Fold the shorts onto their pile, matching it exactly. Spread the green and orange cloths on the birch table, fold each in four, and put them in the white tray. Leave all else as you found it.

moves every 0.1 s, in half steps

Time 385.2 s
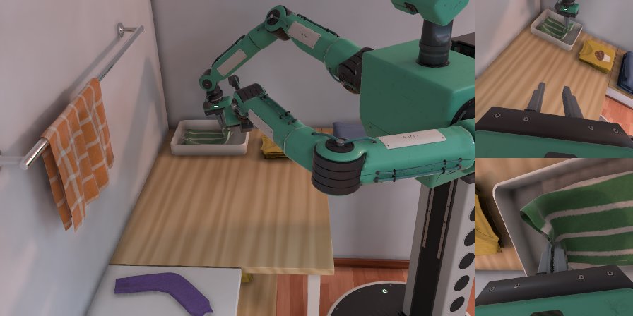C532 R478749712521598497403521511003e537637692 L496686588483572567597500525033e550647469

hold
hold
R508504496500498511500
R513510494501498520500
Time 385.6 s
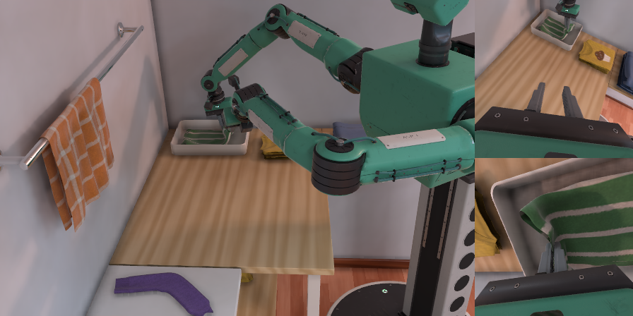C532 R479751711516599498402517510003e538636692 L495686589483572567597500525033e550647469

R515510495503500522500
R515510495503502522500
R514514497503500522500
R513512498503500522500
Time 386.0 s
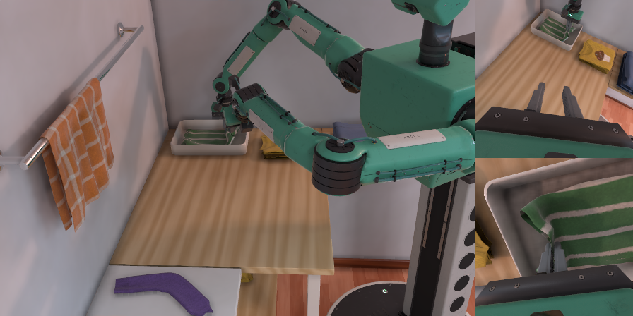C532 R482754711501600500401501510003e539629692 L496686588483572567597500525033e550647469

R512508496503500522500
R508504495503500520500
R508502495503500520500
R506502494501500520500
